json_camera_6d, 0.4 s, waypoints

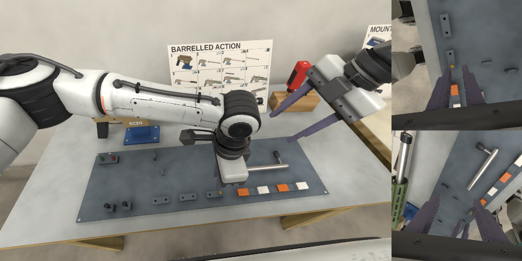R 229 -13 426, -36 49 80, 41 85 -33, 66. L 67 137 463, -1 63 78, -11 -77 62, 22. Base. Head -6 51. Camera 1345, 0 -63 -78
{"right": {"position": [0.229, -0.013, 0.426], "rotation": [0.836, -0.211, 0.506, 0.414, 0.847, -0.332], "gripper": 0.066}, "left": {"position": [0.067, 0.137, 0.463], "rotation": [-0.994, 0.082, -0.073, -0.110, -0.774, 0.623], "gripper": 0.022}, "base": [0.000, 0.000, 0.000], "head": [-0.103, 0.888]}

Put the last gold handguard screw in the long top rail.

{"right": {"position": [0.229, -0.013, 0.426], "rotation": [0.836, -0.211, 0.506, 0.414, 0.848, -0.332], "gripper": 0.066}, "left": {"position": [0.077, 0.166, 0.480], "rotation": [-0.995, 0.079, -0.064, -0.102, -0.773, 0.626], "gripper": 0.022}, "base": [0.000, 0.000, 0.000], "head": [-0.103, 0.888]}
